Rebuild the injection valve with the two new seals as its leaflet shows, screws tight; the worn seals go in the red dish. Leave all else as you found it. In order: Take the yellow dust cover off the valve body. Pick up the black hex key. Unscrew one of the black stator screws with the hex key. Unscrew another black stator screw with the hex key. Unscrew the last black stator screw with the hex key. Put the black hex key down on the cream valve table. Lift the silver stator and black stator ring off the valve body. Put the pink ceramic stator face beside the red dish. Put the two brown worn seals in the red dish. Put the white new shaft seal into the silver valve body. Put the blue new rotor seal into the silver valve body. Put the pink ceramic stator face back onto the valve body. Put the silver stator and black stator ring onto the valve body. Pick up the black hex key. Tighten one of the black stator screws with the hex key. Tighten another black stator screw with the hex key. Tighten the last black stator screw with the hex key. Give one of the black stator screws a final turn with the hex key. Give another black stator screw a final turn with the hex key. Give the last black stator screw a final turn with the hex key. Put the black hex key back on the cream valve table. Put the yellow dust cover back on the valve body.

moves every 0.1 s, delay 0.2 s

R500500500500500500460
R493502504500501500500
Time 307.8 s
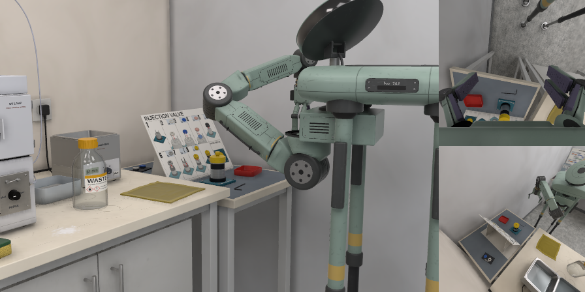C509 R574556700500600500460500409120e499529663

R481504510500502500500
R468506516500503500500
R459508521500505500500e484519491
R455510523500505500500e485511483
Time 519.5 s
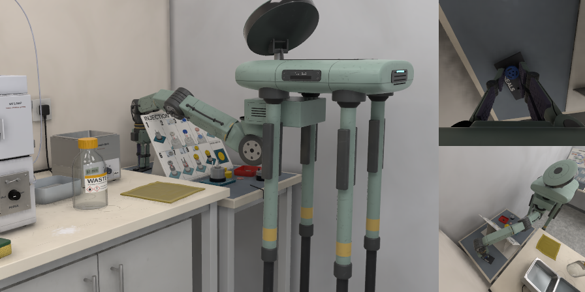C509 R415607808499600500565500424026e463536733

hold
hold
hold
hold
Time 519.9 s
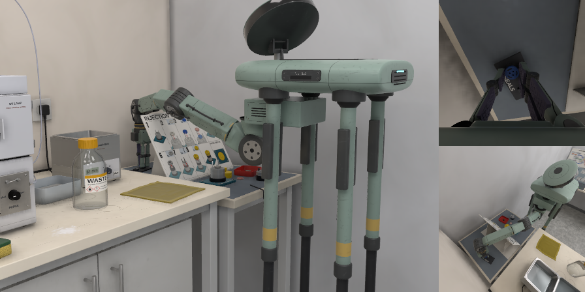C509 R415607808499600500565500424026e463536733

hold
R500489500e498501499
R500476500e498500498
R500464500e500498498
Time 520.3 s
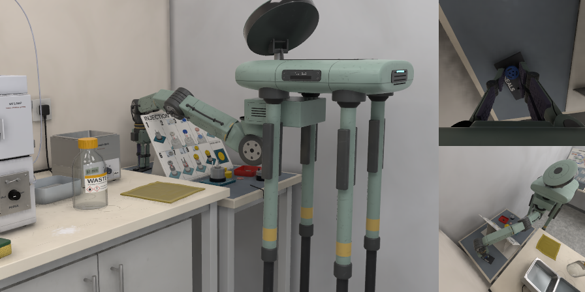C509 R415607808499600500565500424026e463536733

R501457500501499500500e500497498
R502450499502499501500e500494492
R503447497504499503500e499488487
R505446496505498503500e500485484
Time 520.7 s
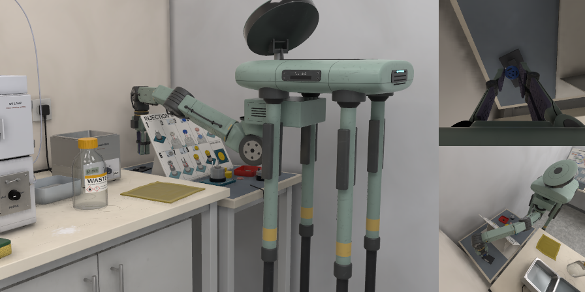C509 R415591809499600501565502424028e463536731

R507446495506498503500e498486482
R510449493506498504500e497487476
R514450490507497505500e495487471
R518450487507497504500e495489471
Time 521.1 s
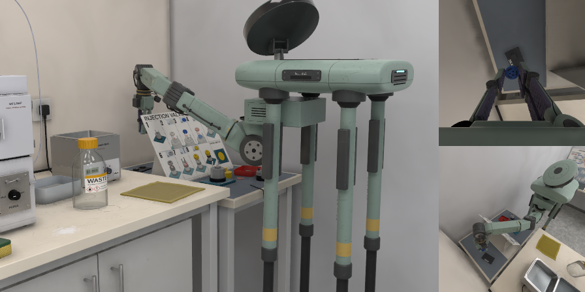C509 R417567807494599509567511427027e462530725

R521451484506497503500e496491474
R523455483505498502500e497493480
R526459482503498501500e501491481
R532470477501497500500e501489476
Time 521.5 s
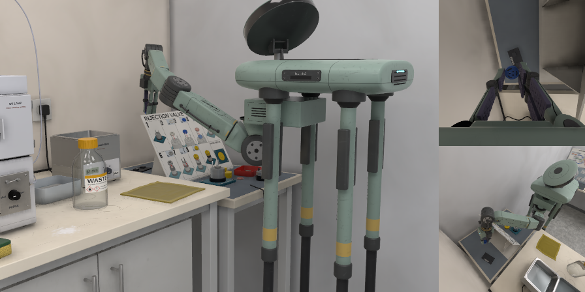C509 R426544800486597520569524432026e460524710

R538483472500497499500
R543493469499498498500e496499468
R544499467498498497500e493506472
R543506468498498496500e494506473
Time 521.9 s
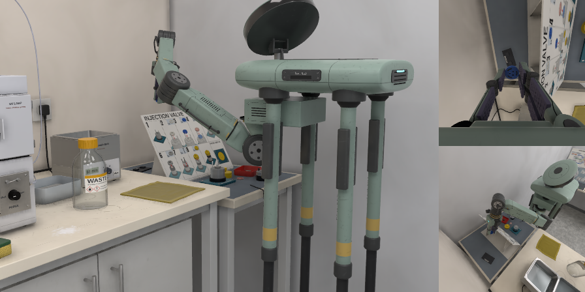C509 R442534788484597521572526435026e459520697

R543510468497497496500e497503472
R542517469497497496500
R541522470496498496500
R539527471496498496500
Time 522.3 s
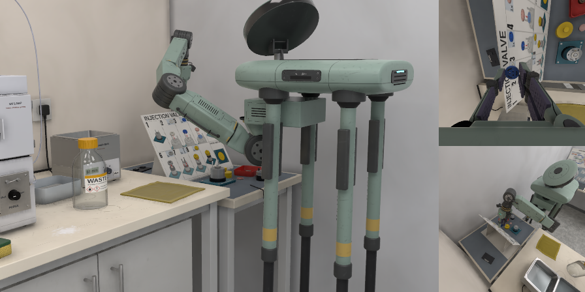C509 R458537775486597518575522438026e458522688

R539530472496497495500
R536535474495497495500
R533538476494498495500
R533541475494499495500
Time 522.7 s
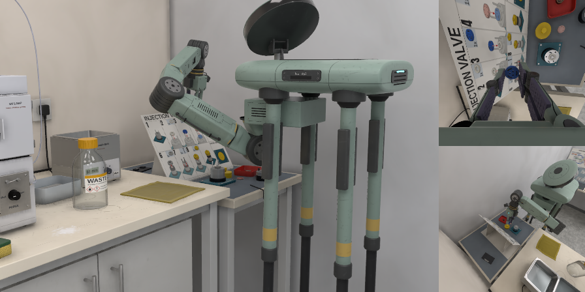C509 R476550762490599513579516440026e457526675

R533540475495498495500
R530540478495498495500
R528543480495499495500
R526546481495500495500
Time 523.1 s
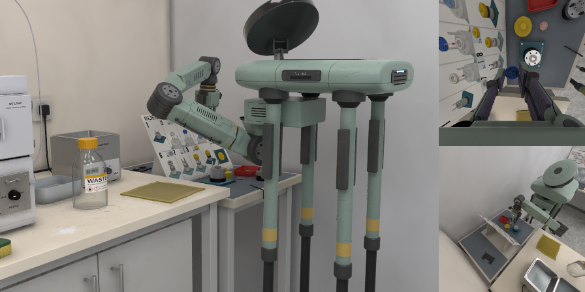C509 R488565752494600506581509442026e456529670

R522545484496500496500
R514540490
R505531496
R500519500
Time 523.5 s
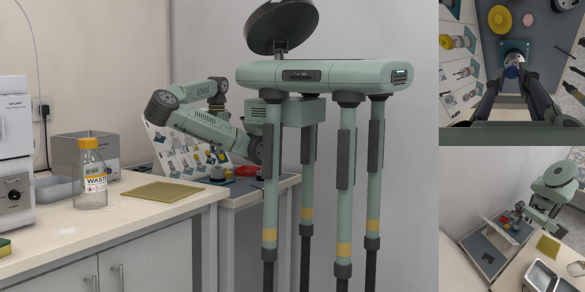C509 R498584745499600500581501442026e453535667

R499509501
R500504500
hold
hold
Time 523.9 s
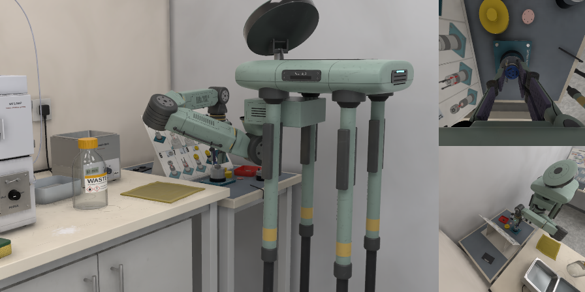C509 R498592744500600500581500442026e452538667

hold
hold
hold
hold
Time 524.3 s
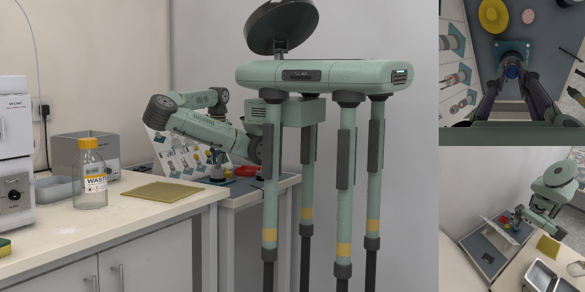C509 R498592744500600500581500442026e452538667

hold
hold
hold
hold
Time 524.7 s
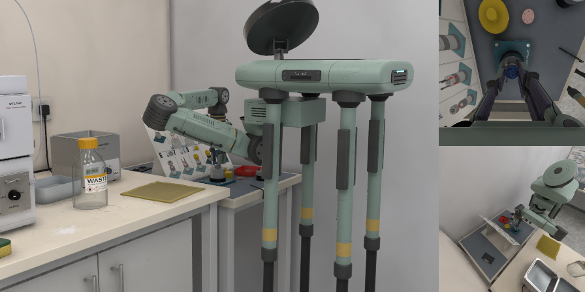C509 R498591744499600500581500442026e452538667

hold
hold
hold
R500501500
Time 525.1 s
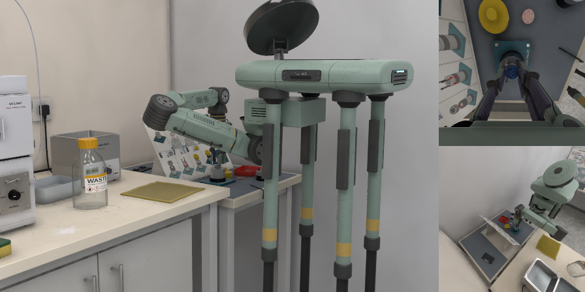C509 R498591744499600500581500442026e452538667

R500502500
R500505500
R500506500
R500504500
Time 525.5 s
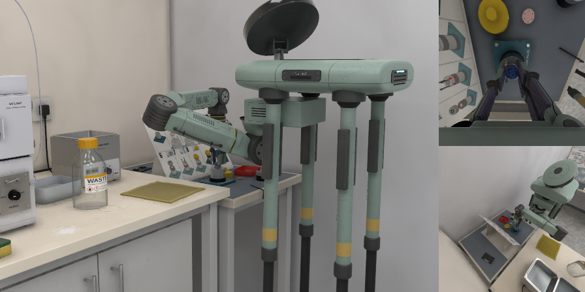C509 R498592744499600500581500442026e452538667

hold
hold
hold
hold
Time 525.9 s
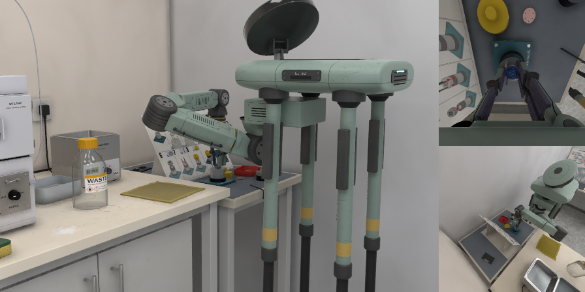C509 R498593744499600500581500442026e452539667

hold
hold
hold
hold
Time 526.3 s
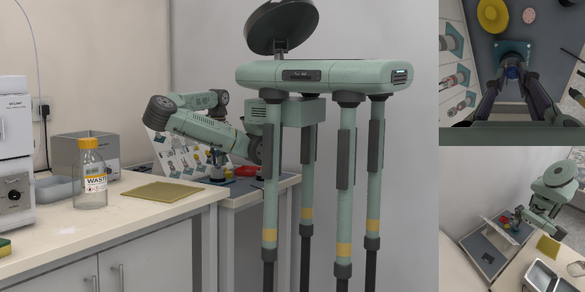C509 R498593744499600500581500442026e452539667

hold
hold
hold
hold
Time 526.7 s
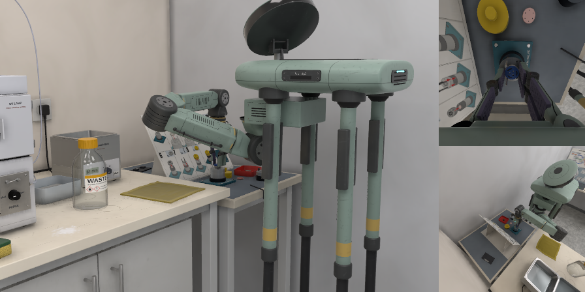C509 R498593744499600500581500442026e452539667

R500501500
hold
hold
hold
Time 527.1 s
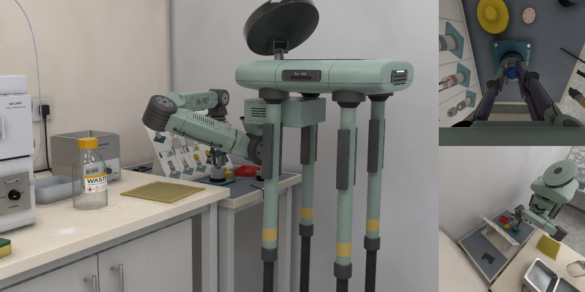C509 R498593744499600500581500442026e452539667

hold
hold
hold
hold
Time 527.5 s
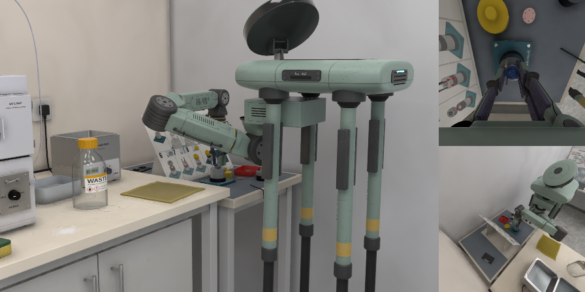C509 R498593744499600500581500442026e452539667

R500501500500500500510
hold
hold
hold
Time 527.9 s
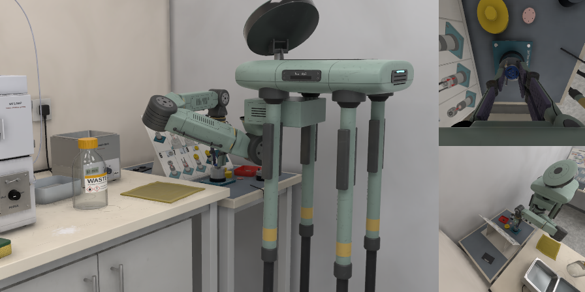C509 R498594744499600500581500442029e452539667

R500498500
R500484500
R503472502500500500503
R518478514e498489527
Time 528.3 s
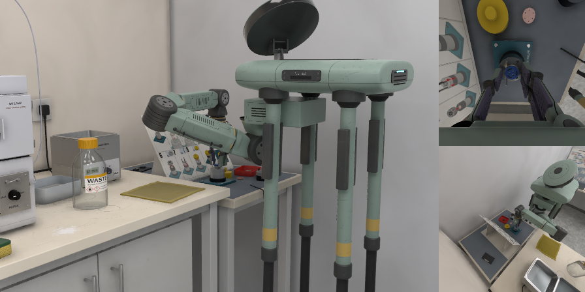C509 R498591744500600500581500442037e452538667

R534493525e494492552
R540505531e494498565
R538513529e497503562
R533526524e496515557
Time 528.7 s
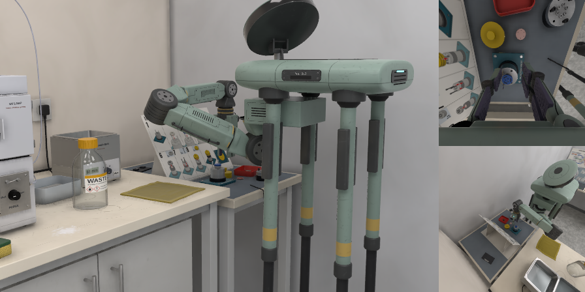C509 R508586751499600500581500442040e451535678

R525538518e495524546
R514537510e496522527
R505526503
R501515500
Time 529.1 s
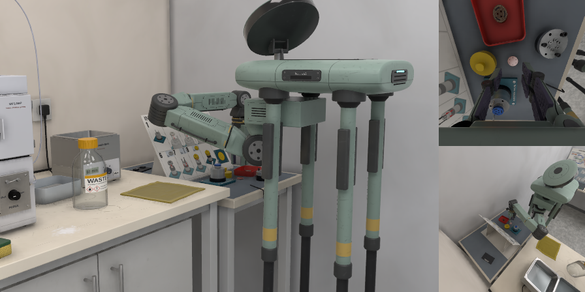C509 R520598760499600499581500442040e450540703

R499508500
hold
hold
hold
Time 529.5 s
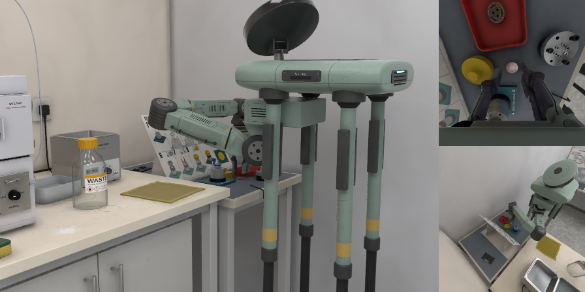C509 R521604761499600500581500442040e450543705

hold
hold
hold
hold
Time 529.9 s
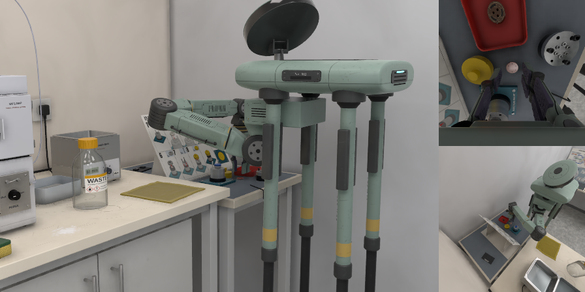C509 R521604761499600500581500442040e449543705

hold
hold
R500511500
R500520500
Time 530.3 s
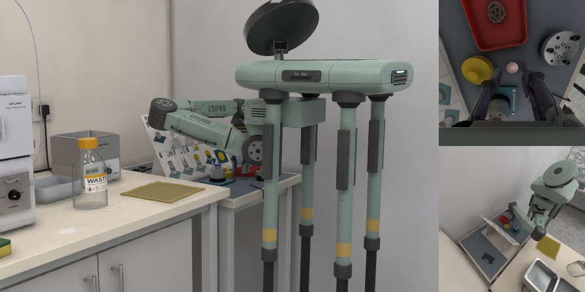C509 R521604761500600500581500442040e449543705

R500517500
R500509500500501500500
R500504500
hold
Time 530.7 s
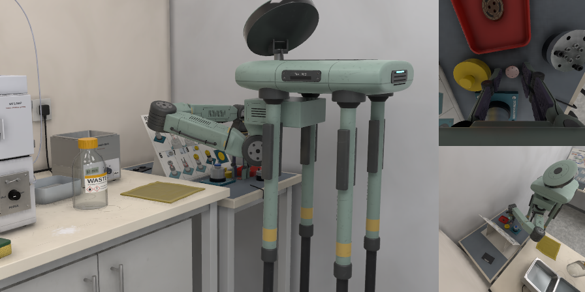C509 R521610761500600500581500442040e449546706

R500501500
R500500500500500500482
hold
hold
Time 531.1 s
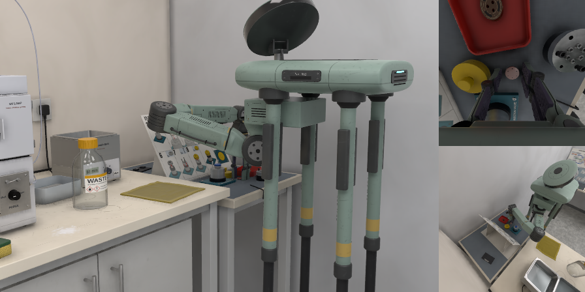C509 R521611761499600500581500441040e449546706

hold
hold
hold
R500500500500500500493
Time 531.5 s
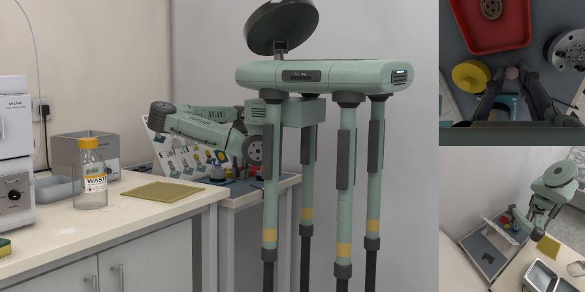C509 R521611761499600500581500441027e449546706

R500500500500500500504
hold
hold
hold
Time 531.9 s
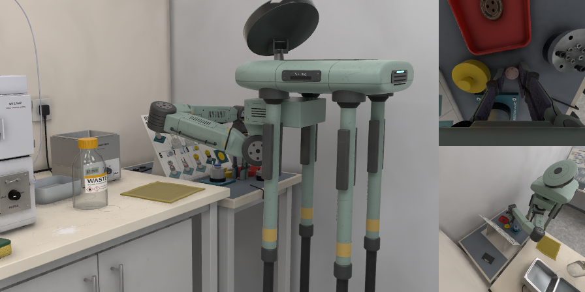C509 R521611761499600500581500441026e449546706

hold
hold
R500488500
R500475500
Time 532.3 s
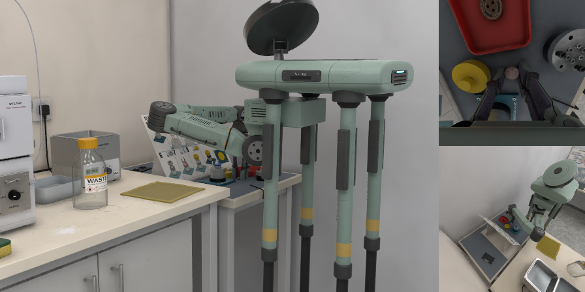C509 R521611761499600500581500441026e449546706

R500469500
R499470498
R490466492
R478463485
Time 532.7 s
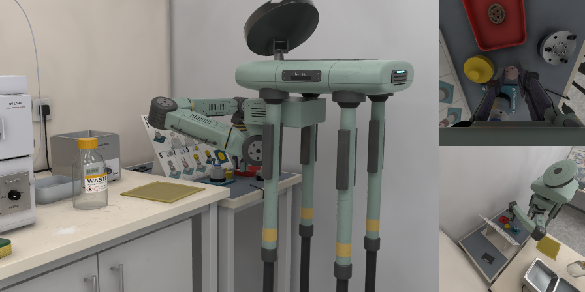C509 R521601760499600500581501441026e450543705

R470467478
R465476474
R461488472e498510447
R461498472e502509444
